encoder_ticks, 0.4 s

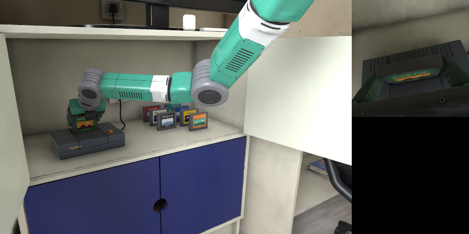R joints 13 45 -70 75 3 -63 58, 656 245 682, 74 4 -67, 5 -100 0, 89. Torso joints 14. Base. Camera -284 405 941, 83 -49 -27, -51 -86 0
2191,2561,1250,2897,2077,1326,2711,89,14,0,0,2048

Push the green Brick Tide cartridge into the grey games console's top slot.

2186,2555,1250,2881,2069,1342,2716,79,14,0,0,2048
